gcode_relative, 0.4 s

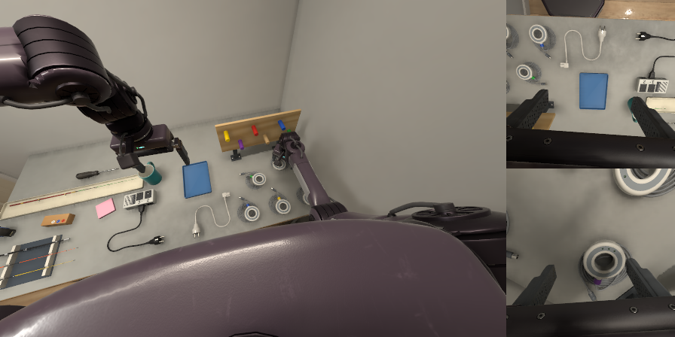R 548 -266 880, 7 -6 -100, 65 76 0, 93. L 408 176 1243, 0 0 -100, 0 100 0, 110. Camera 121 -13 1639, 49 -10 -87, -21 -98 0

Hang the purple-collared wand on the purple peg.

T1 G91 G1 X30.2 Y2.3 Z-47.6 A0.0 B0.2 C0.8 S93.0
T2 G91 G1 X0.9 Y0.1 Z-0.3
